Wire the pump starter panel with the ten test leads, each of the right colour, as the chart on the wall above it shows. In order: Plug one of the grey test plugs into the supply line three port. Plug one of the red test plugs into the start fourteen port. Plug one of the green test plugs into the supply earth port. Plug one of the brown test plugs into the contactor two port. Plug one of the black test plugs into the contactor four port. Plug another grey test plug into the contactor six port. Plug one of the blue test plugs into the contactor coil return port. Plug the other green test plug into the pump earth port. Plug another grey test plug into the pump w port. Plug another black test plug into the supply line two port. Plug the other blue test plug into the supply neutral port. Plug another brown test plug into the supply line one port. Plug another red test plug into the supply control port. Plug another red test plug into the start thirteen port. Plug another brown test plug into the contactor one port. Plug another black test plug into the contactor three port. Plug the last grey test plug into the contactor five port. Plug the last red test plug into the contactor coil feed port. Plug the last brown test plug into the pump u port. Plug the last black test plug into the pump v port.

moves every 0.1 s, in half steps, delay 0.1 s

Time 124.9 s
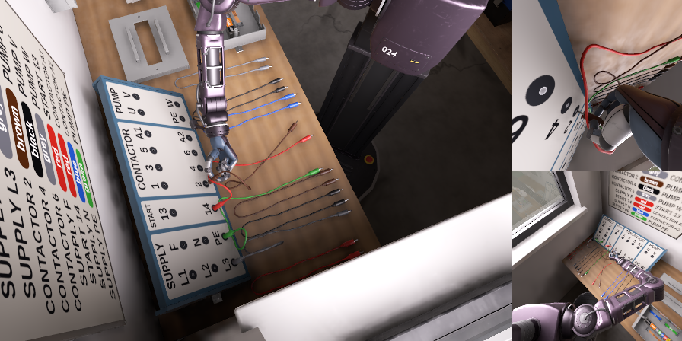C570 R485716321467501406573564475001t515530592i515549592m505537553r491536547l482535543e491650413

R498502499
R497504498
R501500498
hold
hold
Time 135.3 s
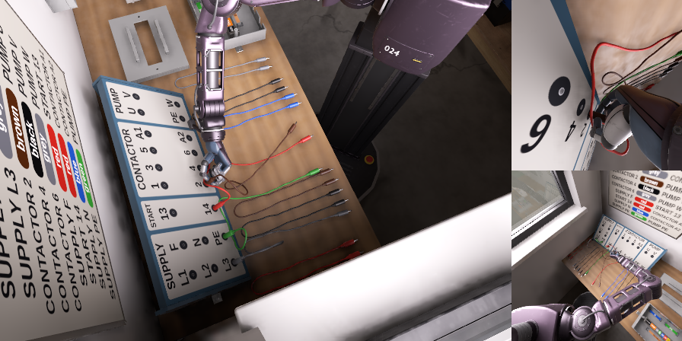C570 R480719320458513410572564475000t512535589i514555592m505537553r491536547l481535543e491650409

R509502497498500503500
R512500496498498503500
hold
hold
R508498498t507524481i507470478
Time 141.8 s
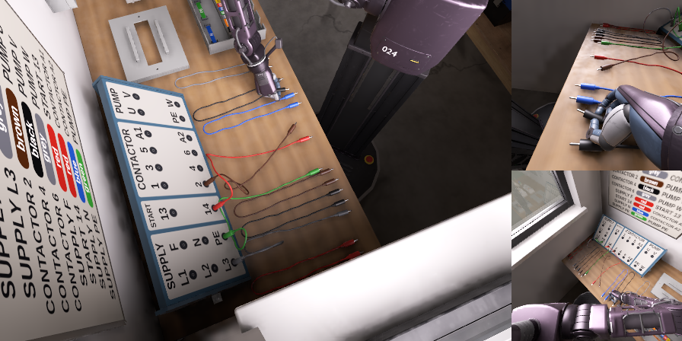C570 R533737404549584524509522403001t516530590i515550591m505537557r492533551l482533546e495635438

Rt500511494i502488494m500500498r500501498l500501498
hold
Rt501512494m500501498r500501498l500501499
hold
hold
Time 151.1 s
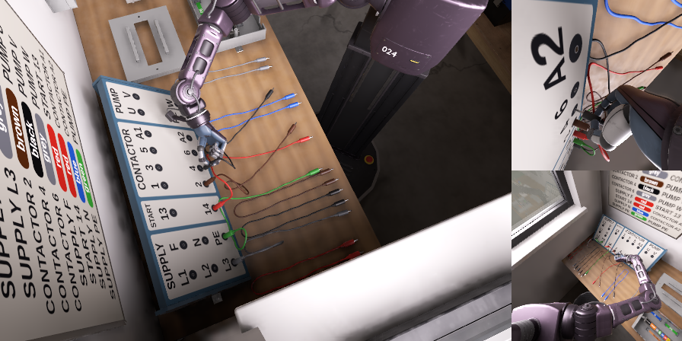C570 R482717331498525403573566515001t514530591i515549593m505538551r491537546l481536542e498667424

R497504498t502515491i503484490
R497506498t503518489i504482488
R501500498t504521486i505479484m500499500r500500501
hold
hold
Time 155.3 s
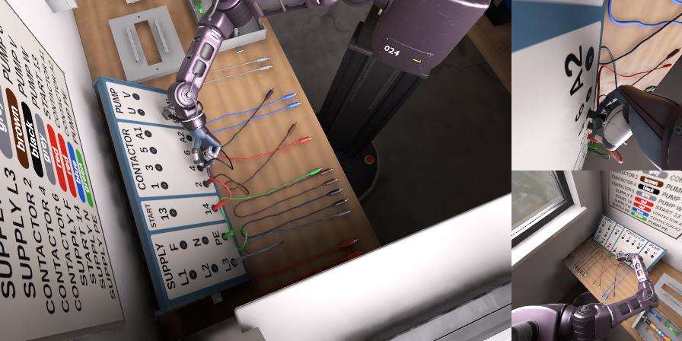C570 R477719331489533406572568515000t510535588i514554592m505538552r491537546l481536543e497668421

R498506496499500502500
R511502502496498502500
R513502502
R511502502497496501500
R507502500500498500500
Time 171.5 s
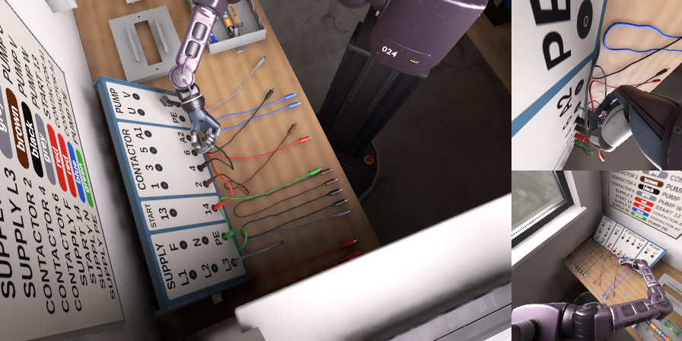C570 R477716342497520402569572513002t516529590i515549591m505538552r492537547l482536543e495657430

R498504499
R498502499
R499502497
R499504497
R498504499t501511494i502489493
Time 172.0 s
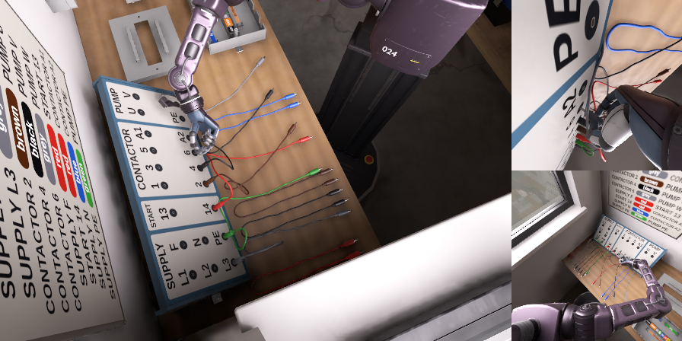C570 R476717341497520402569572513002t516529590i515549591m505538552r492537547l482536543e495658430

R501500498t502514492i503486491
Rt502516491i502484489
Rt503516491
R500498500t504517491i503483489
hold
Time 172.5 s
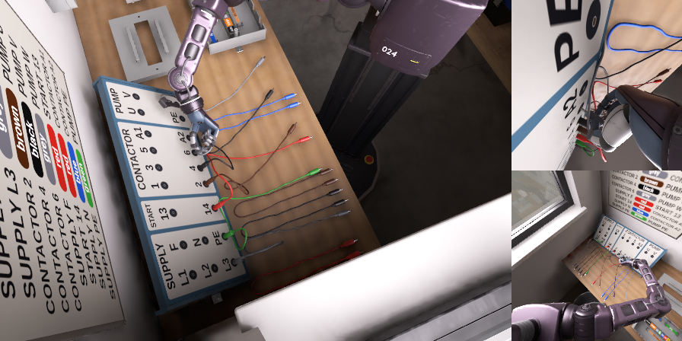C570 R476717341497520402569572512002t514529590i516549591m505538552r492537547l482536543e495658429

hold
Rt503519489i504483488
Rt503521486i505481485
R501504498t503523484i505479483
R501506498499498502500t504524483i506479482
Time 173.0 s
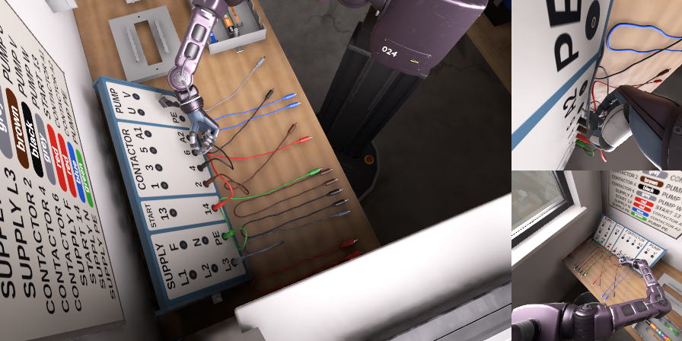C570 R476717341496520402569572513002t515529590i515548591m505538552r492537547l482536543e495658429

R498506499t504524484
hold
R497506498
hold
hold
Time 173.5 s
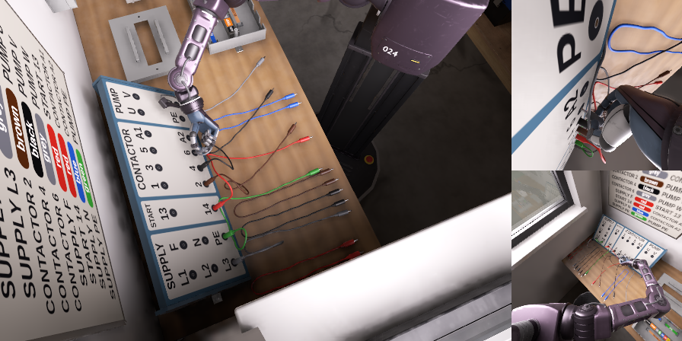C570 R476718341497520402568572513001t514530590i515548591m505538552r492537547l482536543e495659429

hold
R498502499
R503500499
R507496500
R508494498504504498500
R509494497509506494500
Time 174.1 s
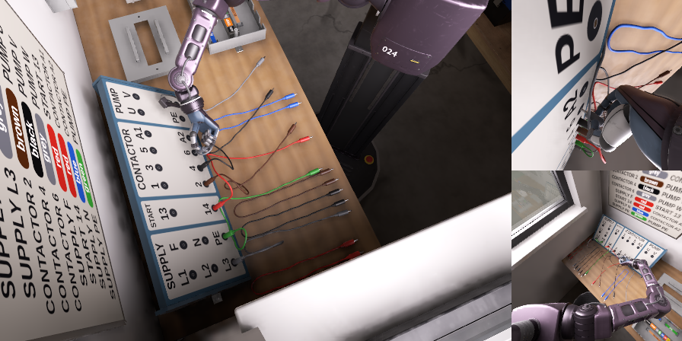C570 R476717342497520402568572513001t515529590i515548591m505538552r492537547l482536543e495658430

R506496494509506494500t504523484
R502500494t503519489i504482486r500500499
R499502497501500498500t503514492i504485490m500500499l500500499
R498502499t502511495i502489493
R497502498t502513494i503487491
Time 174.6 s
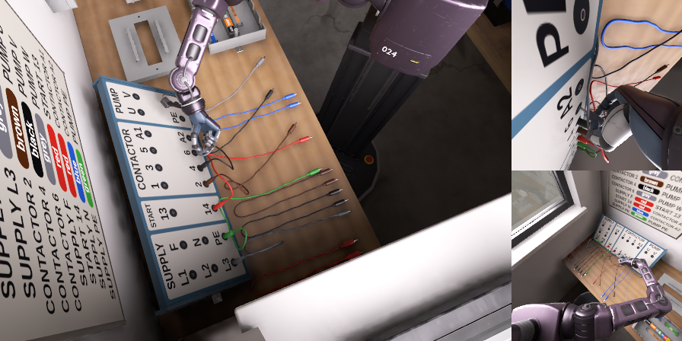C570 R477717341495525403571569514001t515529590i515548591m505538552r492537547l482536543e495657429

R501500498t503516491i503484488m500500501
Rt502514492i500486492
Ri502487492l500500501
R503498499
hold
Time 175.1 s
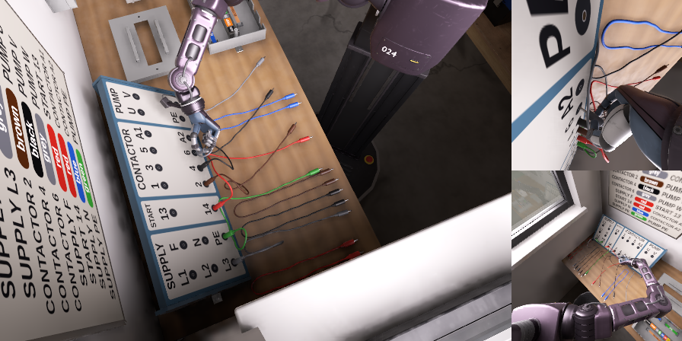C570 R477717341495525403571569514002t515529590i515549592m505538552r492537546l481536542e495657429

hold
Rt501513494i502488493
Rr500500501
hold
Rt502513493
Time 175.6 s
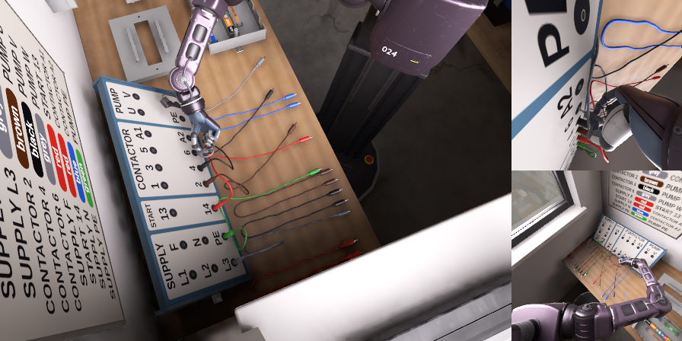C570 R477717341495525403571569514001t514530591i520548592m505538553r492537547l481536543e495657429

hold
hold
hold
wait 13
R504498501
R506496502
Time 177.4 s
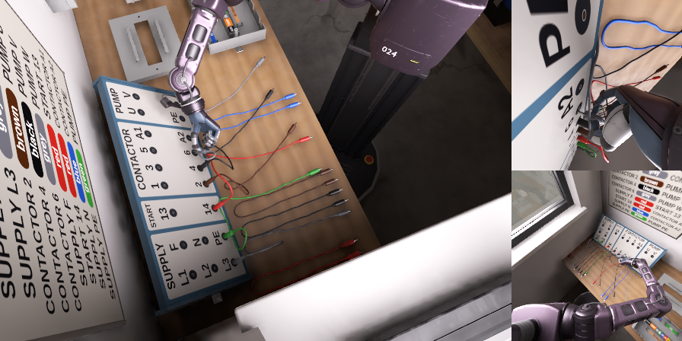C570 R477717341495525403571569514001t513530591i521548592m505538553r492537547l481536543e495657429

R505494503499500502500
R500494507494498506500
R497496508492498509500
R497500505
R497502501
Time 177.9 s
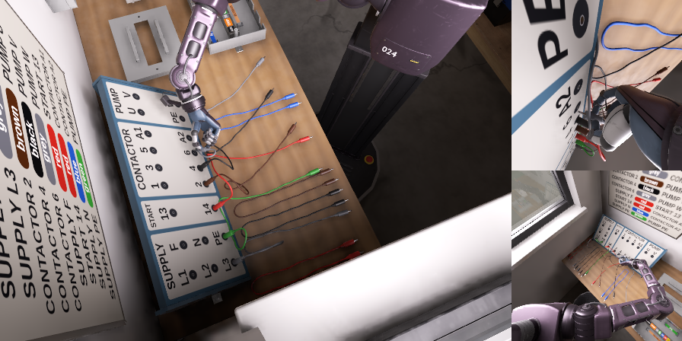C570 R477716342495521402569572512001t513530591i521548592m505538553r492537547l481536543e495656431

R499504497
R499504497
R499502497
R498502499
R498502499
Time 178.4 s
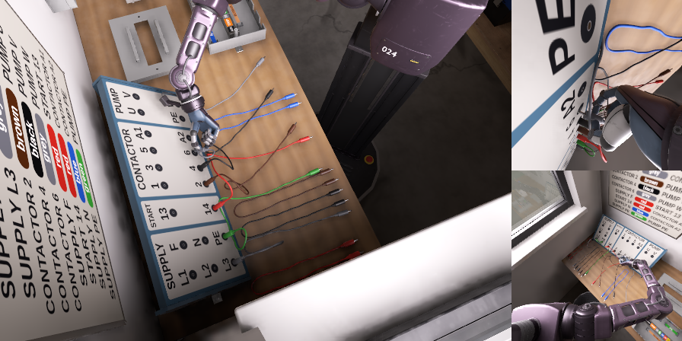C570 R476717342495521402568573512001t513530591i521548592m505538553r492537547l481536543e495657430

R498504499
hold
R498502499t504514492i497487492
R498502499t505516490i498485490
Rt505519488i499482488
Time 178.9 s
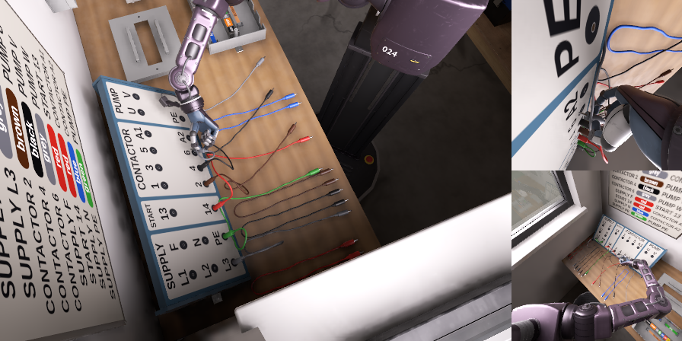C570 R476718342495521402568573512001t512530591i520548592m505538553r492537547l481536543e495658430

Rt505517490i501483489
Rt506519488i504481486
Rt507521487i504479484
Rt507522485i504478482
Rt508524483i506477480
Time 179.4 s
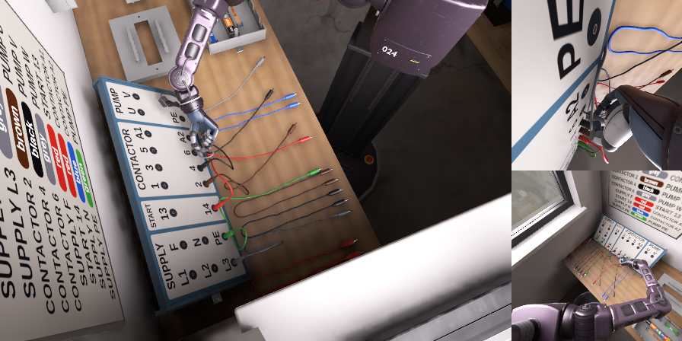C570 R475718342495521402568573512001t511530590i515549593m505538553r492537547l481536543e495658430

Rt508525482i506476479
Rt508522486i505478483
Rt507517490i504482487m500500499r500500499
Rt506513493i503486491l500500499
hold
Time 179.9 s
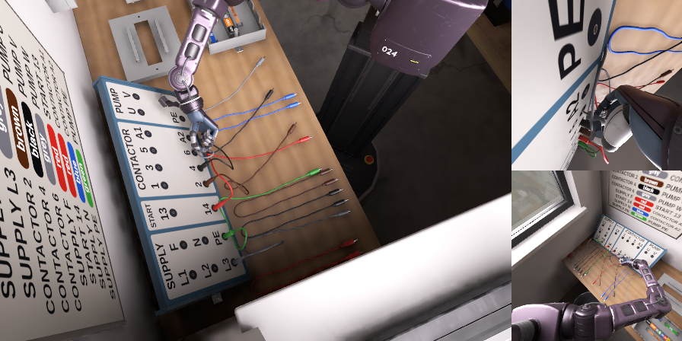C570 R475718342495521402568573512000t510530590i515549593m505538552r492536547l481536543e495658430

Rt506515492i504484490l501500500
R498502499505502496500t507519488i505481486m500500501
R494506501513508492500t507522486i505478483
R490508501515510491500t508524483i506476480
R484506499512510496500t509526480i507475477
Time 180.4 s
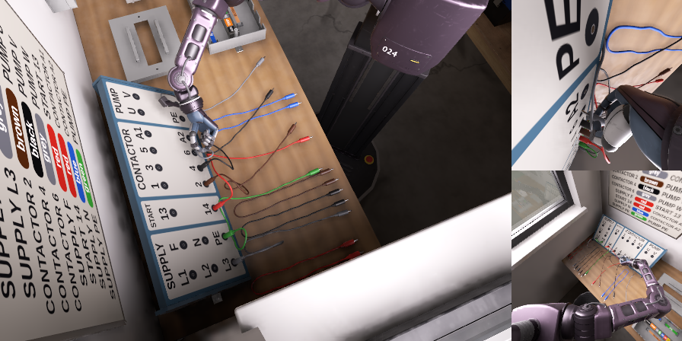C570 R475718342493524403570570513001t510530590i515548593m505538552r492536546l482536542e495658429

R483506496508506498500t510527480i507474476
R484506495504504501500
R486506493504502501500t511525481i506475477
R486506493
R488506492502502501500
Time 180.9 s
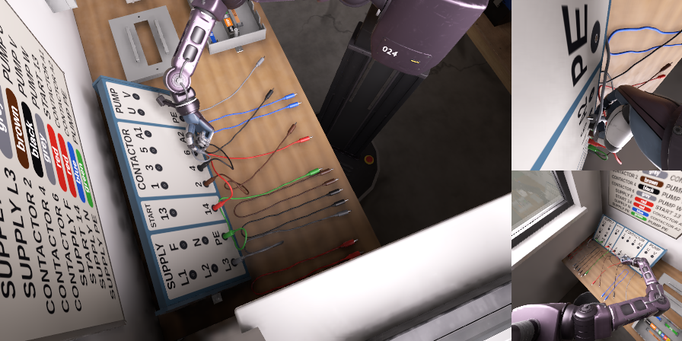C570 R471720342488532406572568514000t504533588i516546591m505538553r492536546l482536542e495659426

R488506492t516524483i506477480
R487506494502502501500t516522486i504480483
Rt517524484i505478481
R499502497500500500500t517524483i505478480
R513498502496498499500
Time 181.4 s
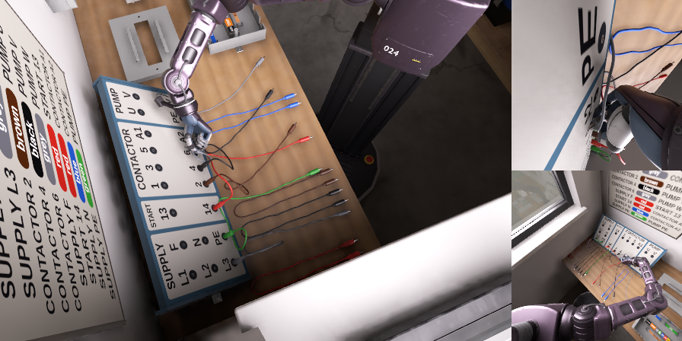C570 R470720341488532406572568514000t502534587i516544590m505538553r492536546l482536542e495660425

R519496503496496499500t517525482i505478479
R518494502t518525484i505481482
Rt518522487i503488490m500500499
Rt516518489i500497502
Rt514514493i499500504m500499500
